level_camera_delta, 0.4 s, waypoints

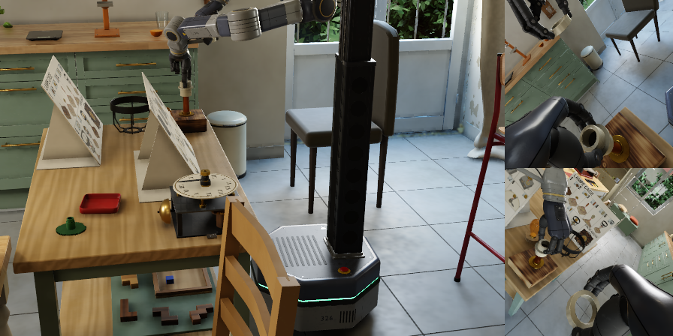R -165 484 2585, 0 100 0, -89 0 -46, 53, tips 15 10 124, 23 78 125, 6 78 125, -10 43 56, -22 42 50. L -233 607 2380, -1 100 -1, 1 -1 -100, 32, tips 16 -24 124, 24 -71 125, 7 -71 124, -10 -43 56, -22 -42 51. Base. Camera 1576, 0 36 93, 100 -1 0

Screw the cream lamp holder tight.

R499500501500501500486t501524497i499489498m500489497r500500500l501499500 L500506498499594500485t500472491i498513497m499512496r500501501l500500500 B500500500
